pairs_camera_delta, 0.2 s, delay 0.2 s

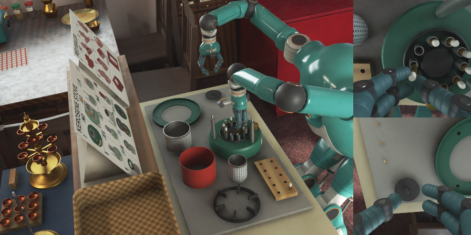R 155 -213 2005, 10 79 60, -98 20 -10, 25, tips 0 -22 146, 12 20 147, -12 20 147. L 247 24 1753, 11 79 60, -22 -57 79, 0, tips 0 9 145, 12 -10 148, -12 -5 145. Base. Camera 1245, -11 -79 -60

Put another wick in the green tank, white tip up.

R: position x=+0 y=+0 z=+0 grip=+1 thumb thumb_x=+0 thumb_y=+0 thumb_z=+0 index index_x=+0 index_y=+0 index_z=+0 middle middle_x=+0 middle_y=+0 middle_z=+0 | L: position x=+1 y=+3 z=+1 rotation rx=-0.1 ry=+0.2 rz=-0.1 thumb thumb_x=+0 thumb_y=-4 thumb_z=-2 index index_x=+0 index_y=+6 index_z=-2 middle middle_x=+0 middle_y=-1 middle_z=+0 | base forward=+0 left=+0 turn_left=+0.0
